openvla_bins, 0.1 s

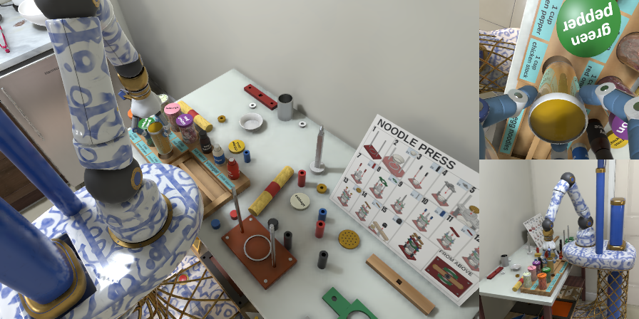R -260 -92 1068, 11 63 77, 86 -45 24, 46, tips 0 -32 146, 27 14 146, -26 15 146. Base. Camera 878, -10 -63 -77

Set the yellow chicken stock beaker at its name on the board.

128 128 128 128 128 128 56 128 128 128 128 128 128 128 128 128 128 128 128
